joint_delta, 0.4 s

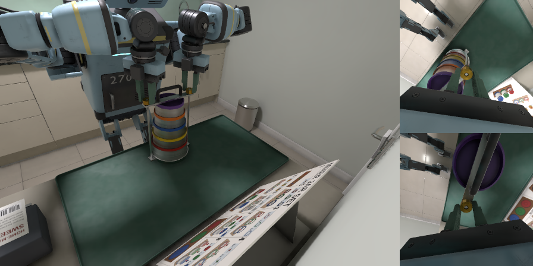R joints 134 26 -90 106 -68 94 -41, 414 -78 269, 0 -1 -100, 85 52 0, 27. L joints 138 29 -95 108 115 -90 20, 411 90 270, 0 0 -100, 86 52 0, 27. Torso joints 450. Base. Camera 953 -312 572, -60 53 -59, 61 79 9

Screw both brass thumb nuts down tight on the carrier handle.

R556494434499534449989492 L465503540503477471006492 B500500500
